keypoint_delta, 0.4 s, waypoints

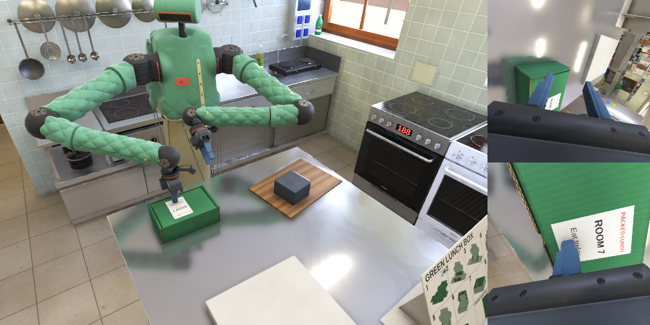R -270 848 963, 0 100 0, 50 0 -86, 0. L -137 743 1103, 40 62 -68, 31 -79 -53, 50. Base. Camera 938, 1 57 82, 100 -1 0

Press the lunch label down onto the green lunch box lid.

R499488499500500501500500501 L499500500 B500500500
